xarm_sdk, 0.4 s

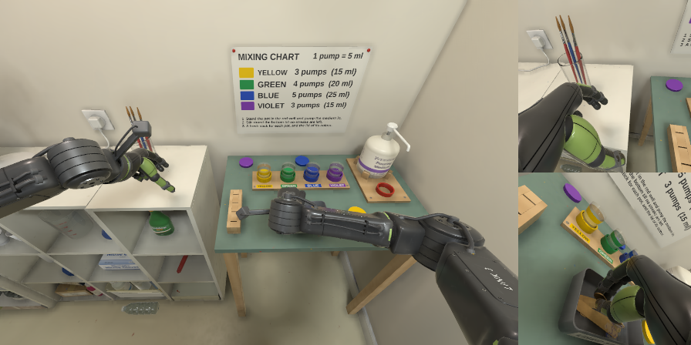R 494 -88 45, 15 -21 -97, 98 -9 17, 0, tips 14 40 124, 23 52 125, 6 51 126, -10 43 56, -22 42 51. L 500 247 194, 23 -40 -89, -86 -51 0, 80, tips 15 1 124, 24 -94 125, 6 -94 125, -10 -40 66, -21 -39 60. Base. Head 0 43. Camera 106 2 577, 73 0 -68, 0 -100 0
right.set_servo_cartesian([494.3, -87.8, 44.8, 170.0, 11.1, 82.8])
right.set_gripper_position(0)
right.move_thumb(14.4, 39.6, 124.0)
right.move_index(22.9, 52.3, 124.6)
right.move_middle(6.2, 51.4, 125.7)
right.move_ring(-10.4, 43.0, 56.3)
right.move_little(-21.8, 41.6, 51.1)
left.set_servo_cartesian([499.6, 246.5, 193.9, 179.8, -27.7, -59.4])
left.set_gripper_position(704)
left.move_thumb(15.0, 0.5, 124.4)
left.move_index(24.2, -93.9, 125.1)
left.move_middle(6.4, -94.2, 125.5)
left.move_ring(-10.0, -40.2, 66.0)
left.move_little(-21.3, -38.9, 59.6)
base.move(0.0, 0.0, 0.0)
head.move(0.1, 43.0)

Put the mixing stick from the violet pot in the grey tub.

right.set_servo_cartesian([494.2, -87.9, 60.5, 170.0, 11.1, 82.8])
right.set_gripper_position(129)
right.move_thumb(14.5, 27.1, 123.7)
right.move_index(23.1, 64.4, 124.6)
right.move_middle(6.1, 64.4, 125.3)
right.move_ring(-10.4, 42.1, 57.7)
right.move_little(-21.4, 41.6, 51.1)
left.set_servo_cartesian([499.6, 246.5, 193.9, 179.8, -27.8, -59.4])
left.set_gripper_position(706)
left.move_thumb(15.1, 1.0, 124.3)
left.move_index(24.2, -94.0, 125.1)
left.move_middle(6.4, -94.3, 125.5)
left.move_ring(-10.0, -40.3, 65.8)
left.move_little(-20.9, -38.9, 59.1)
base.move(0.0, 0.1, 0.0)
